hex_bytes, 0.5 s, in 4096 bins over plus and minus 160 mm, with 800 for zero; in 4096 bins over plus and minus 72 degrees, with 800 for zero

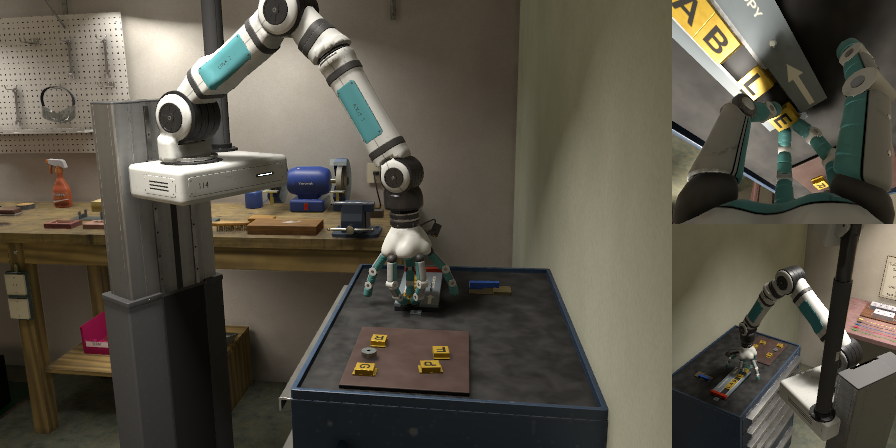R 138 444 1261, 5 100 -1, -18 0 -98, 22, tips 0 -19 145, 88 -29 145, 10 16 145, -11 16 145, -90 -29 145. Camera 475, -1 22 97, 100 3 0

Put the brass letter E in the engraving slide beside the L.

8008028418007FF7F8F3E8008008008008008008107FE80D7EF7FC7FF800800800
